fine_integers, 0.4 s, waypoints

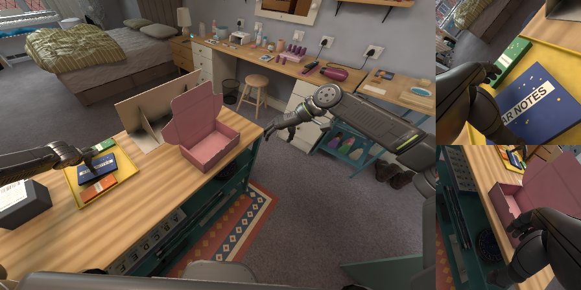R 537 -206 972, 0 0 -100, 11 99 0, 64, tips 13 1 104, 18 78 105, 4 78 105, -10 79 102, -23 79 90. L 486 542 840, 0 0 -100, -81 -58 0, 81, tips 13 26 94, 18 -105 94, 3 -106 95, -11 -106 92, -25 -102 74. Base. Camera 129 -8 1401, 65 4 -76, 5 -100 -1
53675,-20564,97233,1667,31359,-27,6425,1269,112,10415,1767,7828,10486,351,7766,10520,-1043,7911,10249,-2282,7946,8967,48597,54208,84002,27915,-14372,56,8060,1272,2638,9391,1772,-10519,9370,296,-10569,9543,-1080,-10565,9230,-2494,-10173,7409,0,0,0

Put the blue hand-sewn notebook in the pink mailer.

53648,-20566,97269,1666,31347,-19,6462,1281,83,10413,1765,7834,10483,348,7785,10521,-1044,7894,10250,-2290,7947,8966,48544,54208,81005,27932,-14363,46,8001,1176,2680,9384,1775,-10560,9308,294,-10567,9548,-1067,-10621,9173,-2498,-10182,7408,-14,-5,1
